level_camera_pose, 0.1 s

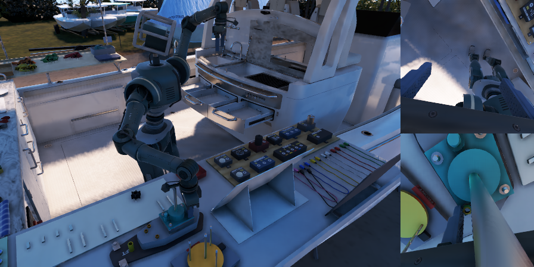R -44 772 712, 0 100 0, -30 0 95, 14. L 115 330 1574, 0 100 0, -31 0 -95, 110. Base. Camera 865, 0 51 86, 100 0 0
R489693428500600500470500595014 L529582643500600500469500405110 B500500500

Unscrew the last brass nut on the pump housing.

R489693428500600500445500583009
